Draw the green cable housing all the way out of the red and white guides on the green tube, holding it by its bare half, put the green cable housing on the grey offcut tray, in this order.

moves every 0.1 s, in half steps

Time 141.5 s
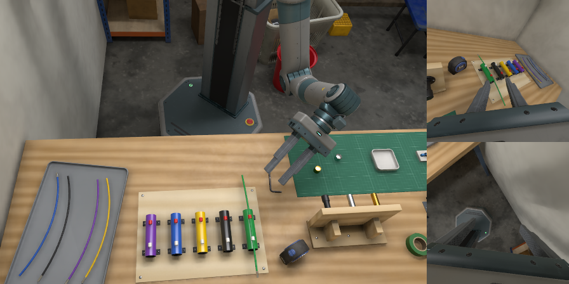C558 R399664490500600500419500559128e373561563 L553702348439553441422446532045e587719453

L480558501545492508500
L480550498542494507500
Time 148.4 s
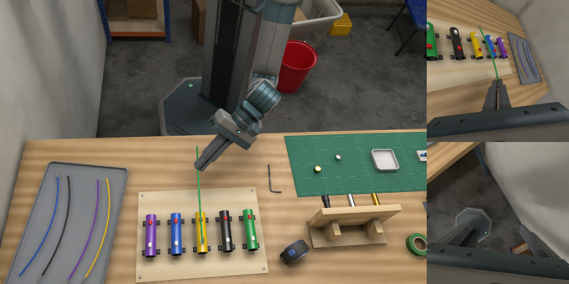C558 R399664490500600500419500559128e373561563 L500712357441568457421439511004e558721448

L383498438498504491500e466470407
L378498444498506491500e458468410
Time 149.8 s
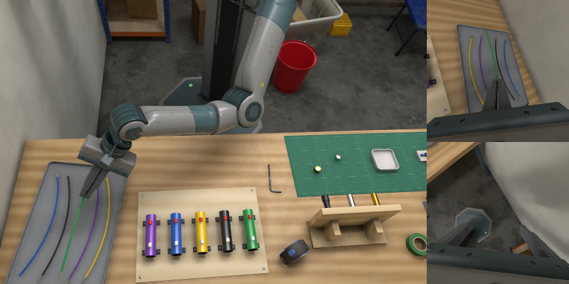C558 R398664490500600500419500559128e373561563 L426717337451580465413453515004e532688397

L464542500503500500500
L481544502
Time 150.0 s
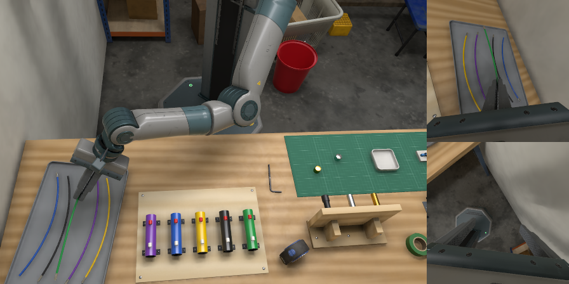C558 R399664490500600500419500559128e373561563 L422720337451580466413453515004e530687397

L494540502501500502500
L501536502
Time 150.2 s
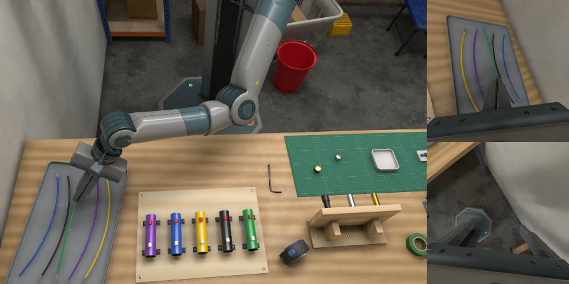C558 R399664490500600500419500559128e373561563 L421724337451580466413453514004e529687397

L501530502
L503520500
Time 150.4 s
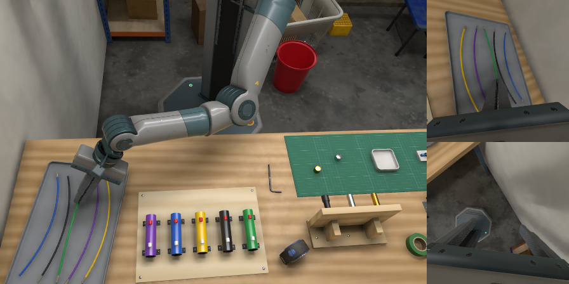C558 R399664490500600500419500559128e373561563 L421727337450580466413452515004e529688398

hold
hold
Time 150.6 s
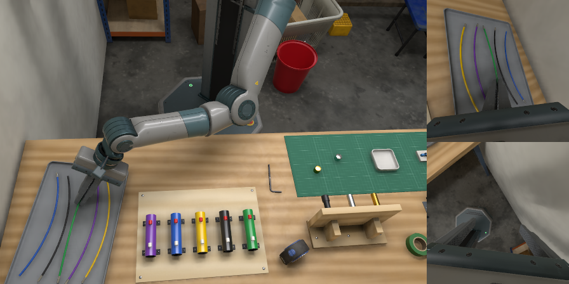C558 R399664490500600500419500559128e373561563 L421728337450580466413452515004e529689399

hold
hold
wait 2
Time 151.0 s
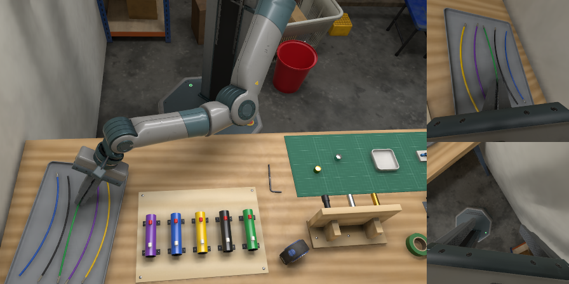C558 R399664490500600500419500559128e373561563 L421728337450580466413452515004e529689399

hold
L504496499
hold
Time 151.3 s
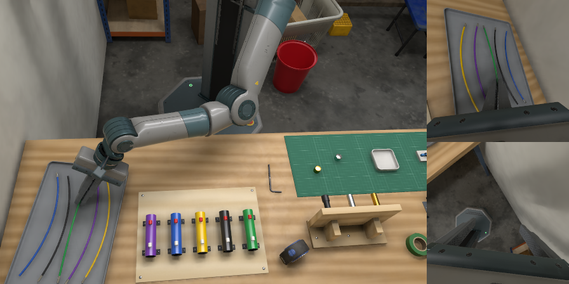C558 R399664490500600500419500559128e373561563 L421728337450580466413452514004e529689399

hold
hold
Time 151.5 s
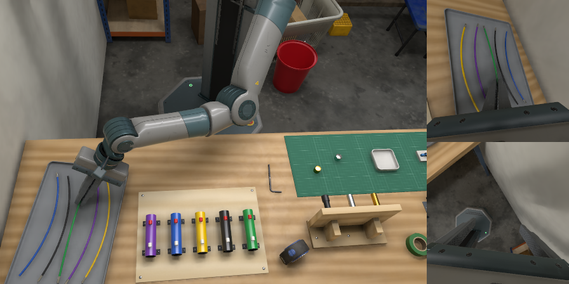C558 R399664490500600500419500559128e373561563 L421728337450580466413452514004e529689398

L501498502500500500516
hold
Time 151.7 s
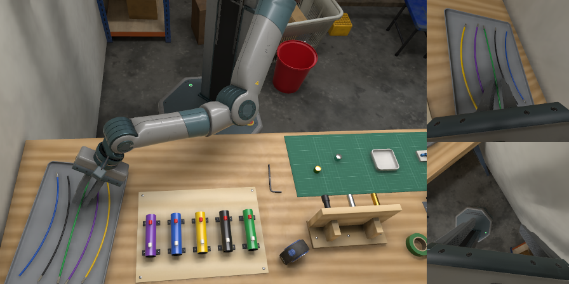C558 R399664490500600500419500559128e373561563 L421728337450580466413452514020e529689398

hold
hold
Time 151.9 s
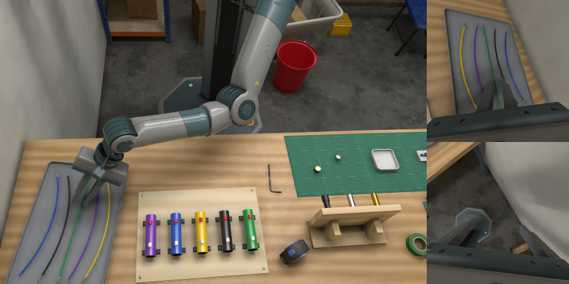C558 R399664490500600500419500559128e373561563 L421728337450580466413452514020e529689399

L504496502
L506482501
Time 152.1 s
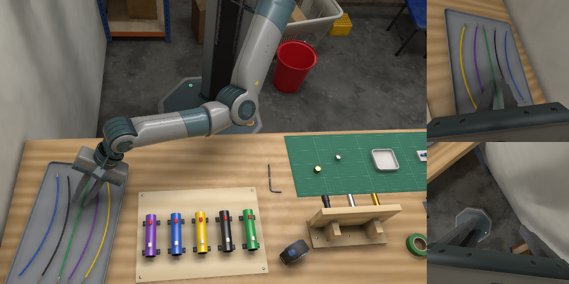C558 R399664490500600500419500559128e373561563 L421728337450580466413452514020e529689399

L510464502
L518434506
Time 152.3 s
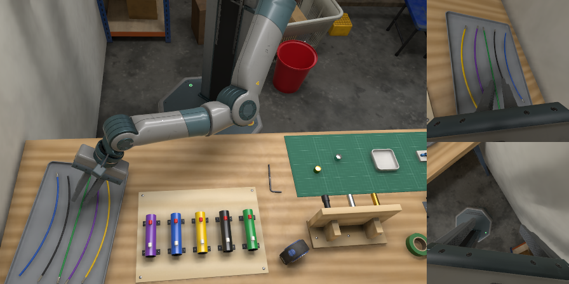C558 R399664490500600500419500559128e373561563 L422725337450580466413452514020e530688398

L530412509
L544398513
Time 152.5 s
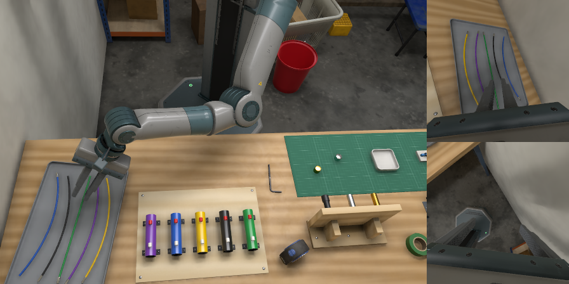C558 R398664490500600500419500559128e373561563 L424717338450580466413452514020e532687396

L554400516
L551418515
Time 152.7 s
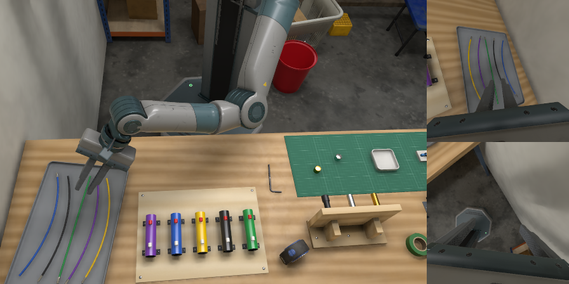C558 R399664490500600500419500559128e373561563 L429709340450580466413452515020e535686394

L538442513
L523468507
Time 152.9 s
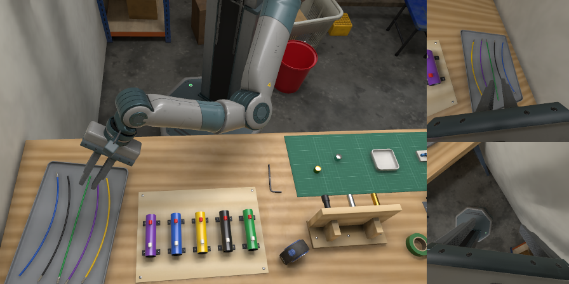C558 R399664490500600500419500559128e373561563 L432704341450580466413452515020e537685393

hold
hold
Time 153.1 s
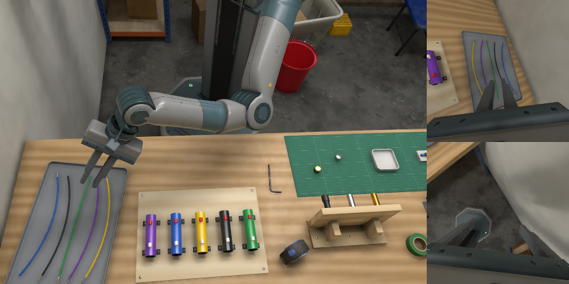C558 R399664490500600500419500559128e373561563 L432703341450580466413452514020e538685392

hold
hold
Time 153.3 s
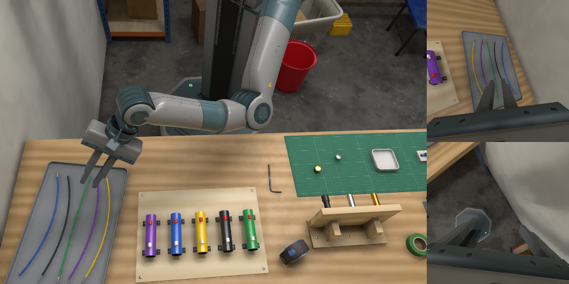C558 R399664490500600500419500559128e373561563 L432703341450580466413452514020e538685392

hold
hold
